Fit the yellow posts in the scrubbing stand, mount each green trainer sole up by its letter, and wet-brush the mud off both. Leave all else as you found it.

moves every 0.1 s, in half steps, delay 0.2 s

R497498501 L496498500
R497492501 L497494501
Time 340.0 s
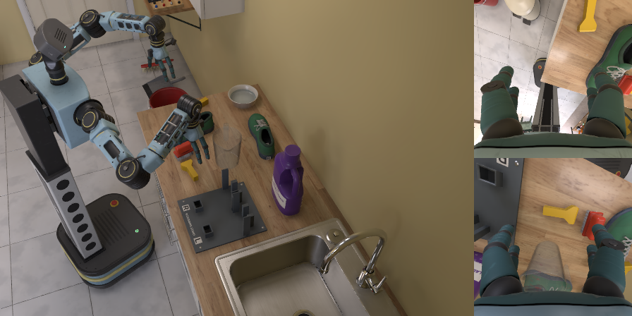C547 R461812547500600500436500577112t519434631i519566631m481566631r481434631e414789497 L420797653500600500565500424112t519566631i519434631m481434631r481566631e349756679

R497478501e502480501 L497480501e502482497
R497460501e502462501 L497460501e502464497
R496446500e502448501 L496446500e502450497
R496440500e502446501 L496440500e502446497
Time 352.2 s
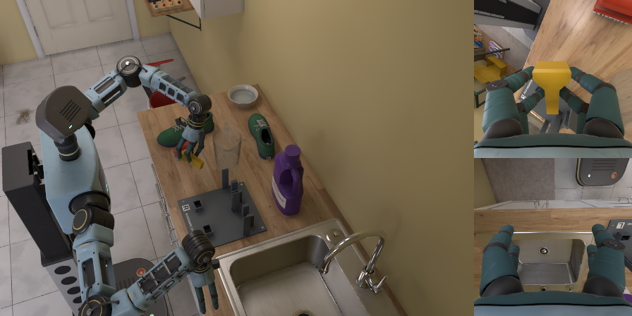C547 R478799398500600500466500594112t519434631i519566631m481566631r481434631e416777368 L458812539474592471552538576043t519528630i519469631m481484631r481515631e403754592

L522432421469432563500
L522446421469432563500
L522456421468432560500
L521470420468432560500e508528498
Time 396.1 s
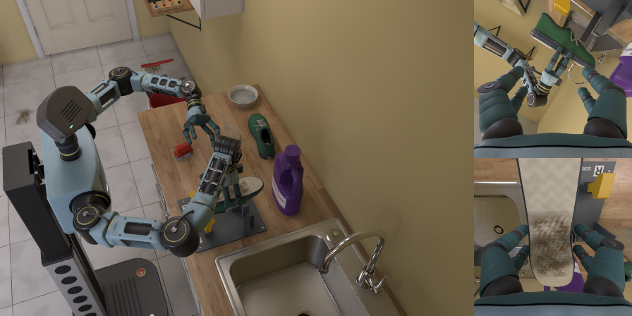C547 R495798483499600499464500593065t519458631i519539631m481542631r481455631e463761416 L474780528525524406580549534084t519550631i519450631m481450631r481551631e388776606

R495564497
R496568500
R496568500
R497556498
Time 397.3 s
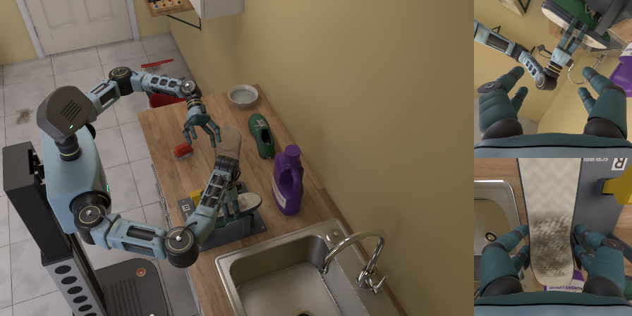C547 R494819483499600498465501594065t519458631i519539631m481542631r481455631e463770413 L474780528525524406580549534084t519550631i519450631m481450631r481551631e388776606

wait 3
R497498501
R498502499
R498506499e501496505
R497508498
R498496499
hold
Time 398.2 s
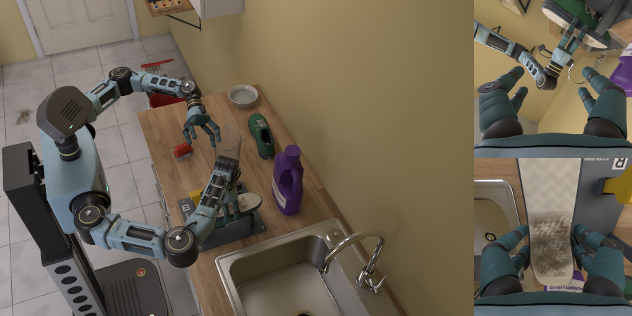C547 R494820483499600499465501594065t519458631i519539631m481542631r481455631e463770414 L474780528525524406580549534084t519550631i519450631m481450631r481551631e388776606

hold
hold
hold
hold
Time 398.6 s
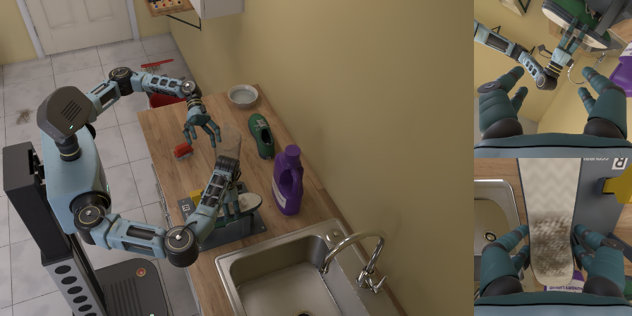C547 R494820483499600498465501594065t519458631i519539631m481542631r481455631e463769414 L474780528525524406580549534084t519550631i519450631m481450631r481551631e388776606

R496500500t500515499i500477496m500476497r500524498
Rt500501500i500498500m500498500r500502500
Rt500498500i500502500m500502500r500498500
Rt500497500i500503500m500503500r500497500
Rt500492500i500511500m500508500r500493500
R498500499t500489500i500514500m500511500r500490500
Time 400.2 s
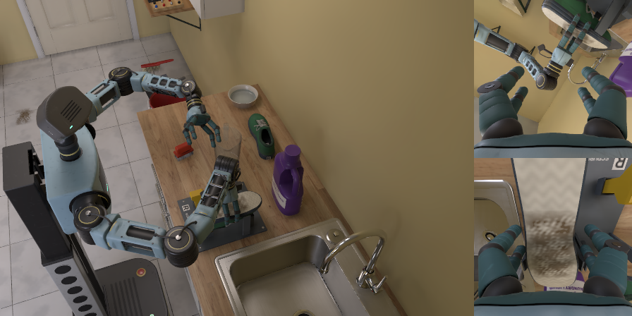C547 R494819483499600498465501594092t519446631i519554631m481555631r481446631e463769414 L474780528525524406580549534084t519550631i519450631m481450631r481551631e388776606

R496430500
R496440500
R498464499
R498480499
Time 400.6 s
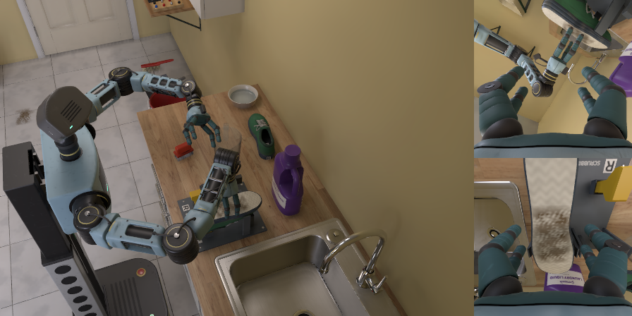C547 R494808483499600499465501594092t519446631i519554631m481555631r481446631e463765415 L474780528525524406580549534084t519550631i519450631m481450631r481551631e388776606

hold
hold
hold
B500500499
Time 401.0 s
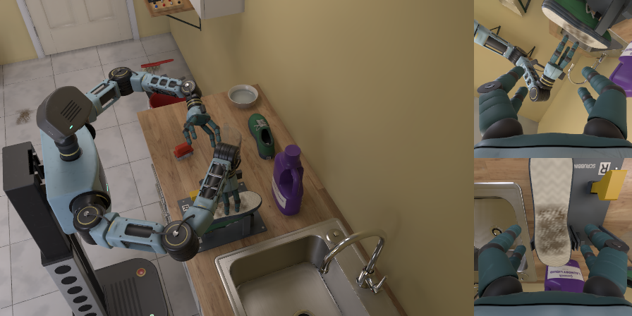C547 R494805483499600498465501594092t519446631i519554631m481555631r481446631e463764415 L474780528525524406580549534084t519550631i519450631m481450631r481551631e388776606

B500500492
B500501479
B500501465
B500502452
B499502442
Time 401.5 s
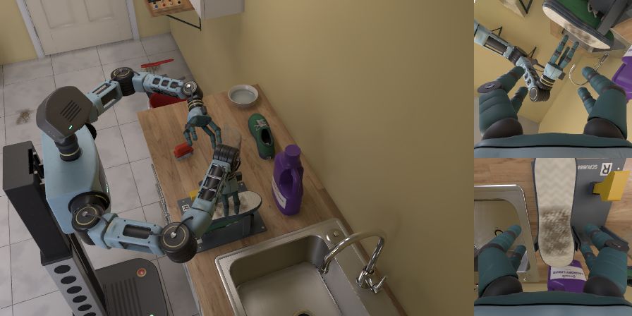C547 R494804479499600498467501595092t519446631i519554631m481555631r481446631e461764412 L475780525522524406581549532084t519550631i519450631m481450631r481551631e392776605

B499502434
B500502430
B500503429
B499503431
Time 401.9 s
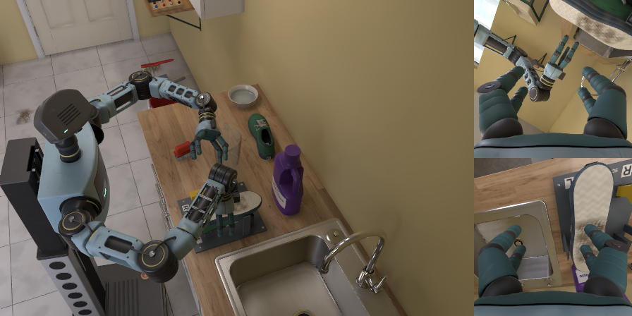C547 R490805453499600499487501599092t519446631i519554631m481555631r481446631e442764392 L481780502503524403586549515084t519550631i519450631m481450631r481551631e418776596

R497500501 B499502436
B500502445
B500502456
B500501469
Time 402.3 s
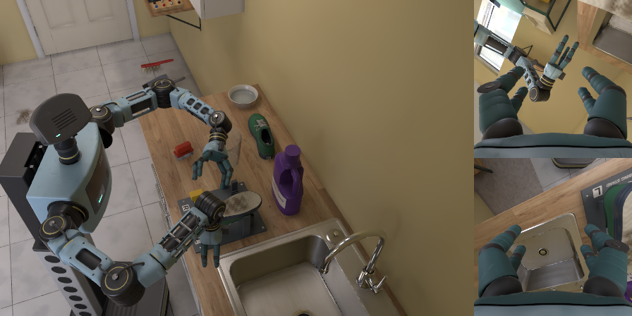C547 R481805428498600499507501600092t519446631i519554631m481555631r481446631e422764379 L482780478483524404587549497084t519550631i519450631m481450631r481551631e438776583

B500500484
hold
hold
hold
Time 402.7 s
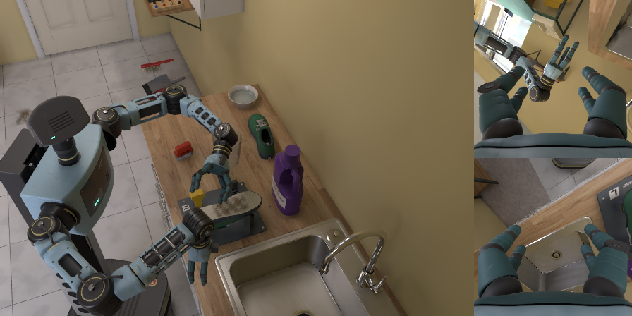C547 R476805419498600499515501599092t519446631i519554631m481554631r481446631e415764376 L481780469476524406587549490084t519550631i519450631m481450631r481551631e444776579

hold
hold
L507498520508500498500t500506500i500494500m500494500r500506500
L517496547519500495500
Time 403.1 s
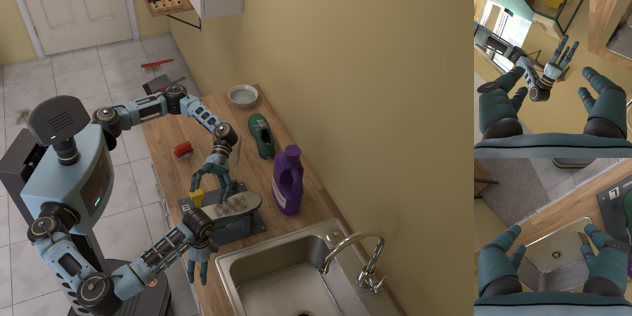C547 R476805420498600499515501599092t519446631i519554631m481554631r481446631e415764376 L481780469476524406587549490084t519550631i519450631m481450631r481551631e444776579

L533494583534500489500t500505500
L544492613547500486500
L555494633557500482500
L560494645562500480500i500499500
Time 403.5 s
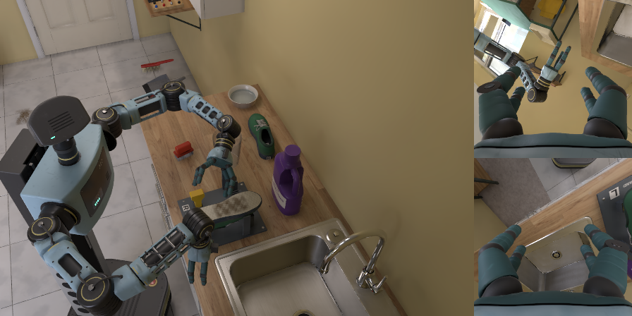C547 R476805420498600499515501599092t519446631i519554631m481554631r481446631e415764376 L486780480478539411589545498095t519556631i519444631m481444631r481556631e442771581

L562500649565500479500
L562504649565500479500
L561512648565500479500
L561518648564500481500
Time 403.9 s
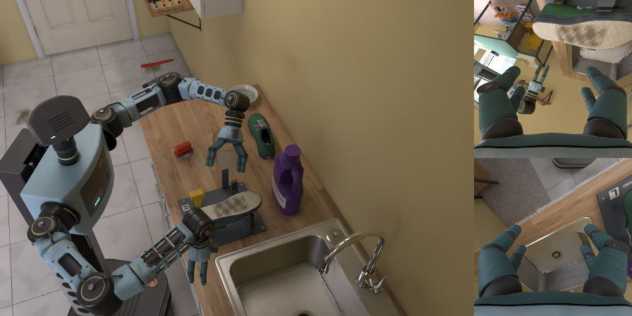C547 R476805420498600499515501599092t519446631i519554631m481554631r481446631e415764376 L497781505484570430594533511096t519556631i519444631m481444631r481556631e442762581

L559528647566500482500e507462476
L558536644566500482500
L557544641564500481500
L556550640562500480500
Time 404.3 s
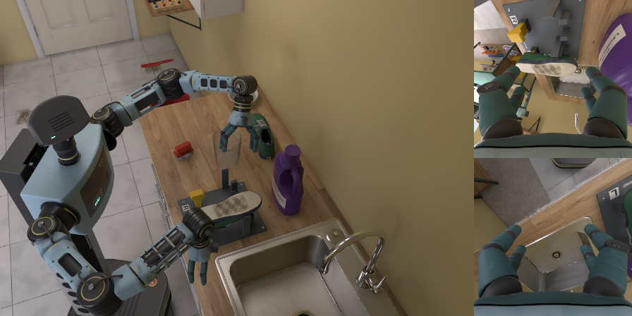C547 R476805420498600499515501599092t519446631i519554631m481554631r481446631e415764376 L506785526491589454596519519096t519556631i519444631m481444631r481556631e442758579

L557558638562500480500
L556564636562500480500
L554570635562500480500
L553572632559500481500
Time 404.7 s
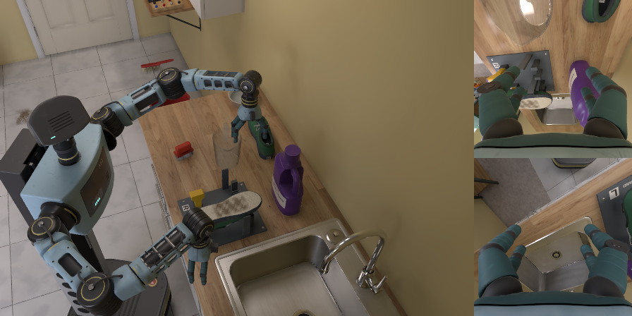C547 R476805420498600499515501599092t519446631i519554631m481554631r481446631e415764376 L516794550502599486597502523096t519556631i519444631m481444631r481556631e443756578

L553574629559500481500
L551574621557500482500
L543562603548502484500
L531548578536502489500
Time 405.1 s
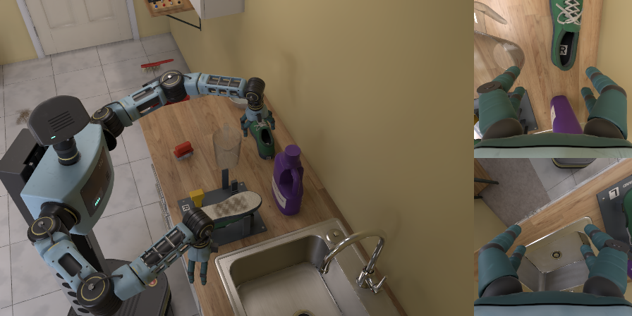C547 R476805420498600499515501599092t519446631i519554631m481554631r481446631e415764376 L527807575513597523596483521096t519556631i519444631m481444631r481556631e444759576

L517528547523502492500
hold
hold
hold
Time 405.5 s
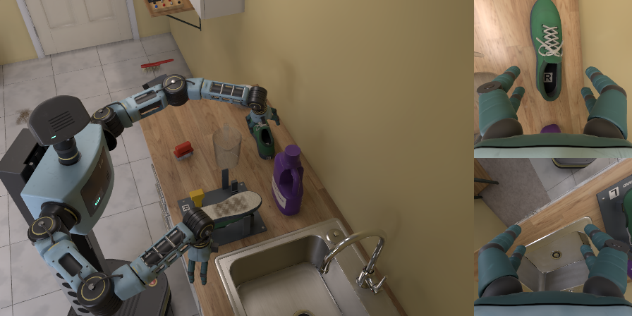C547 R476805420498600499515501599092t519446631i519554631m481554631r481446631e415764376 L532813586517591537595475517096t519556631i519444631m481444631r481556631e445762575

hold
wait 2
L498500496
hold
hold
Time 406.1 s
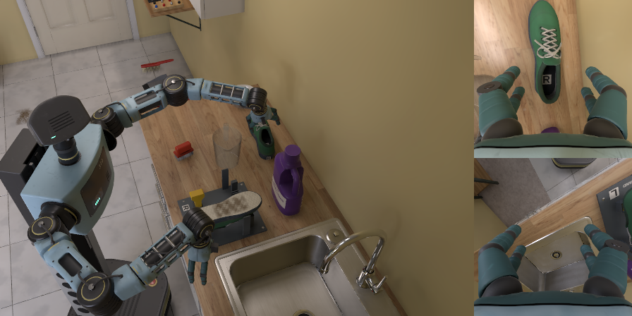C547 R476805420498600499515501599092t519446631i519554631m481555631r481446631e415764376 L532814586518591538595474516096t519556631i519444631m481444631r481556631e445762576

hold
hold
L501514498
L503534499
L507556500500502500500
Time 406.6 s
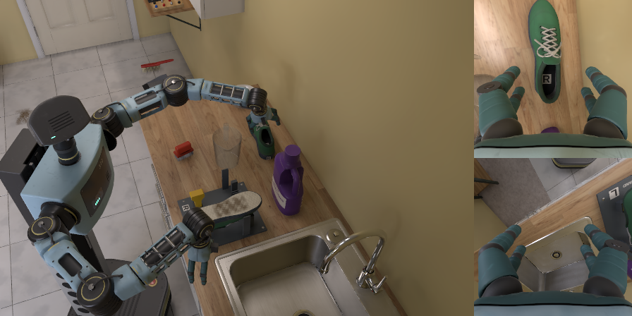C547 R476805420498600499515501599092t519446631i519554631m481555631r481446631e415764376 L532814585518591538595474516096t519556631i519444631m481444631r481556631e446762575

L509568501
L505572499
L503568499499502497500
L498564499
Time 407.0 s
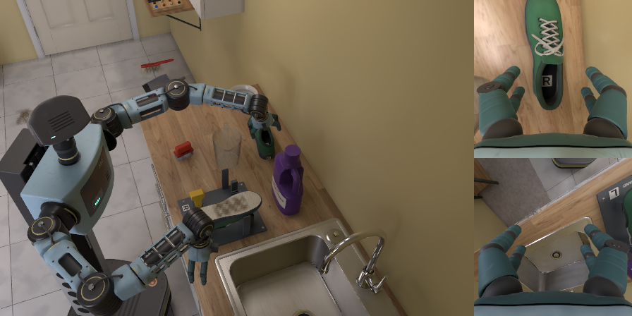C547 R476805420498600499515501599092t519446631i519554631m481554631r481446631e415764376 L534825585518591538596475516096t519556631i519444631m481444631r481556631e447767573

L497562501
L496558500
L497550498
L497532498
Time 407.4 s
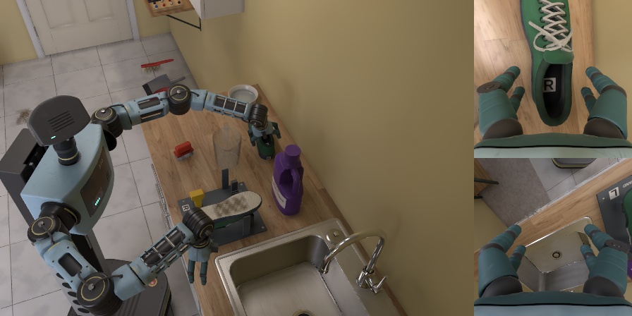C547 R476805420498600499515501599092t519446631i519554631m481554631r481446631e415764376 L534836586519591538595474515096t519556631i519444631m481444631r481556631e448772572

hold
hold
Lt500495500i500505500m500504500r500495500
hold
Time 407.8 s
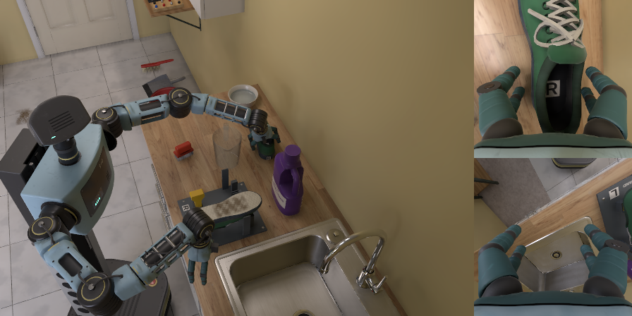C547 R476805420498600499515501599092t519446631i519554631m481554631r481446631e415764376 L534840585519591537595474515096t519556631i519444631m481444631r481556631e448774572

Lt500495500i500505500m500504500
Lt500495500i500505500m500504500r500495500
Lt500495500i500505500m500504500r500495500
Lt500495500i500505500m500504500r500495500
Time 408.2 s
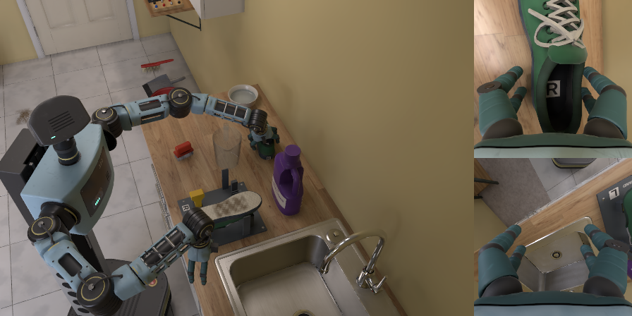C547 R476805420498600499515501599092t519446631i519554631m481554631r481446631e415764376 L534840585519591537595474515087t519551631i519448631m481448631r481552631e448774572

Lt500495500i500505500m500504500r500495500
Lt500495500i500505500m500504500r500495500
Lt500495500i500505500m500504500r500495500
Lt500495500i500505500m500504500r500495500
